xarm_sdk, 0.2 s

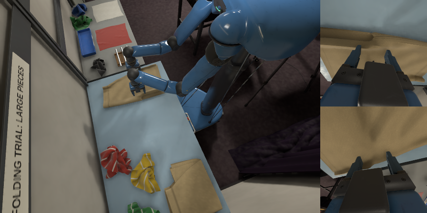R 573 3 847, 0 0 -100, 95 33 0, 72. L 511 178 847, 0 0 -100, 94 33 0, 71. Base. Camera 259 707 1826, 8 -40 -91, -99 -11 -4
right.set_servo_cartesian([572.6, 2.7, 846.8, -179.8, 0.1, 109.0])
right.set_gripper_position(652)
left.set_servo_cartesian([511.4, 177.7, 847.2, 179.7, -0.1, 109.5])
left.set_gripper_position(646)
base.move(0.0, 0.0, 0.0)

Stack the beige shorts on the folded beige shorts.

right.set_servo_cartesian([573.8, 2.4, 844.5, -179.8, 0.1, 109.0])
left.set_servo_cartesian([511.6, 177.7, 844.9, 179.7, -0.1, 109.5])
base.move(0.0, 0.1, 0.0)
